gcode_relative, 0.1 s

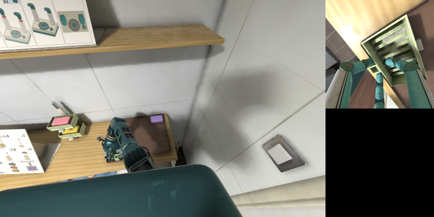R -218 383 848, 0 -19 -98, 84 53 -10, 35, tips 0 -26 153, 22 13 152, -22 13 152. Base. Head 83 49. Camera 39 78 1603, 8 65 -75, 99 -12 0

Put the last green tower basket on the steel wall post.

G91 G1 X0.0 Y0.0 Z0.0 A0.0 B0.0 C0.0 S31.1
M100 (thumb) 0.0 3.8 0.0
M100 (index) -1.9 -1.0 -0.1
M100 (middle) 2.1 -1.1 0.0
